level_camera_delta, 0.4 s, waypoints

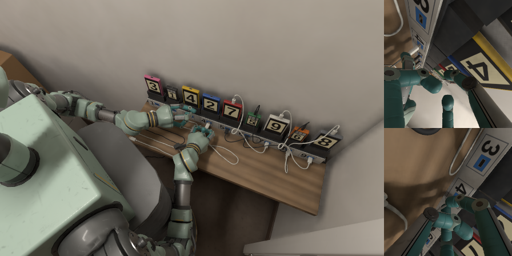R 14 875 461, 32 51 80, 21 -86 47, 12, tips 0 28 100, 7 0 140, -8 0 140. L -36 786 501, 93 20 31, -25 -27 93, 10, tips 0 0 147, 16 -10 108, -17 -10 109. Base. Camera 1705, -4 88 48, 100 5 0

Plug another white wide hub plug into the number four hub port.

R505498513500500500498t500500501i487500493m513498493 L500500499500500500501t500500500i500500501m500500500
